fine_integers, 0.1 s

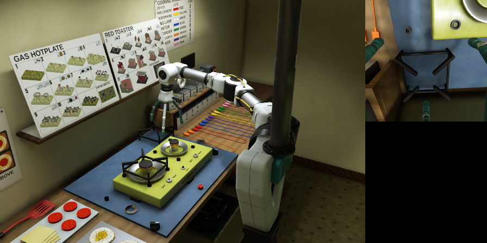R 702 -460 115, 8 0 -100, 54 84 4, 175, tips 0 -95 199, 82 47 200, -82 47 200. Base. Camera -216 832 914, 48 -76 -44, -85 -53 -1
70236,-45995,11491,8633,29449,354,17490,0,-9466,19940,8185,4711,19961,-8219,4748,19967,0,0,0

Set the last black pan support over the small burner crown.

72287,-46186,10822,17386,25279,796,17490,0,-9488,19971,8195,4708,19954,-8222,4758,19961,2,-13,-1
